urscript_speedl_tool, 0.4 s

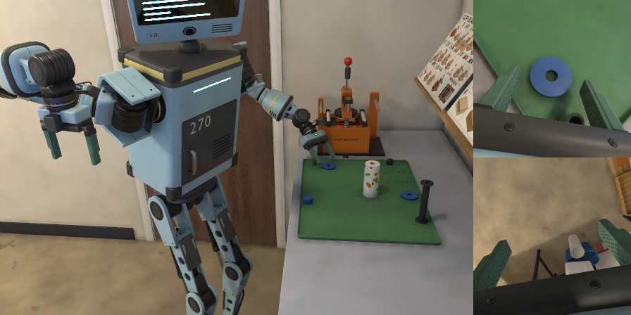R -402 394 896, 1 100 0, 91 -1 -41, 110. L 329 808 1652, 42 67 -61, -82 -1 -57, 74. Base. Camera 1627, -3 43 90, 100 7 0

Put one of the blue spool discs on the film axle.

speedl(in_tool([0.000, 0.000, 0.000, 0.00, 0.00, 0.00]), a=5) # right
rq_move(0) # right
speedl(in_tool([0.000, -0.002, 0.060, 0.00, 0.00, 0.00]), a=5) # left
rq_move(83) # left
set_base([0.000, 0.000, 0.000])
